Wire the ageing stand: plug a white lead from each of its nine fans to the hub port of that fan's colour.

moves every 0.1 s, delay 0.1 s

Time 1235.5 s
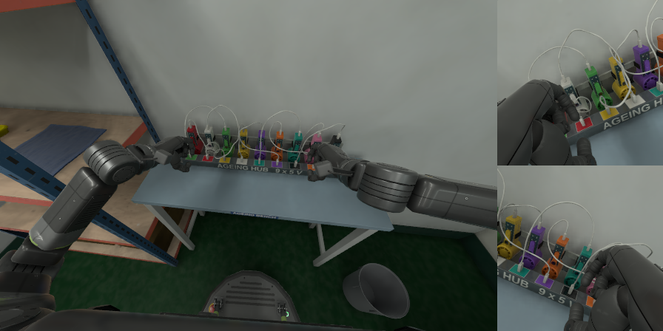C549 R543591331472591532512471595012t518528606i517567608m506544575r490540566l478539560e629554266 L452595342534591522489527404013t518473606i518433607m507457575r490460566l479461559e383597262

hold
hold
hold
hold
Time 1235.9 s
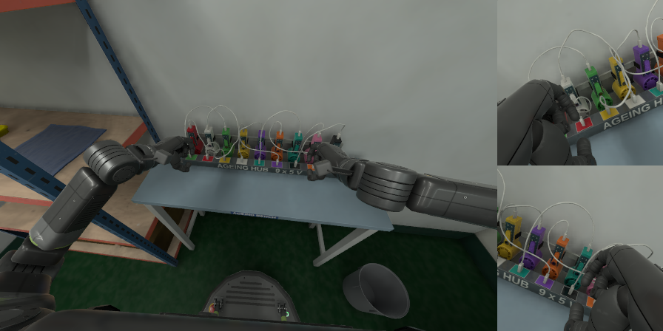C549 R543591331472591532511471595012t518528606i517567608m506544575r490540566l478539560e628554267 L453595342534591522489527404013t518473606i518433607m507457575r490460566l479461559e383597262

hold
hold
hold
hold
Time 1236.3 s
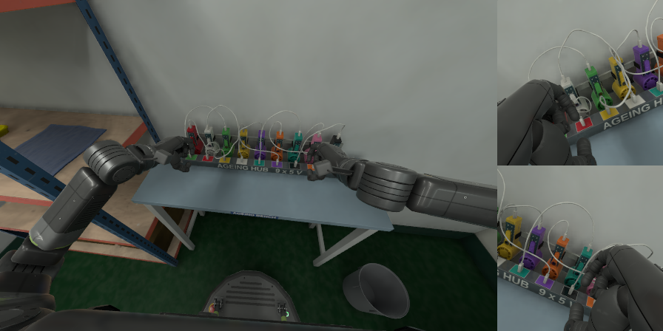C549 R543591331472591532511471595012t518528606i517567608m506544575r490540566l478539560e628554267 L452595342534591522489527404013t518473606i518433607m507457575r490460566l479461559e383597262

hold
hold
hold
hold
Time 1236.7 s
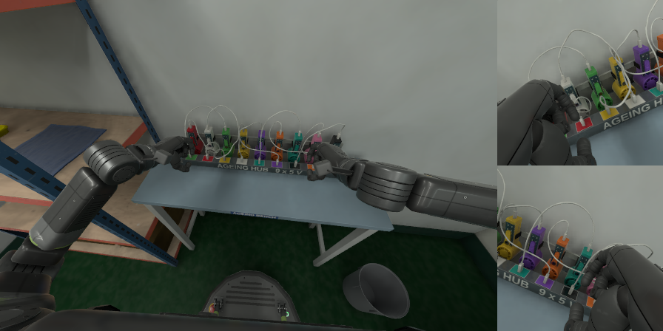C549 R543591331472591532511471595012t518528606i517567608m506544575r490540566l478539560e628554267 L452595342534591522489527404013t518473606i518433607m507457575r490460566l479461559e383597262

done
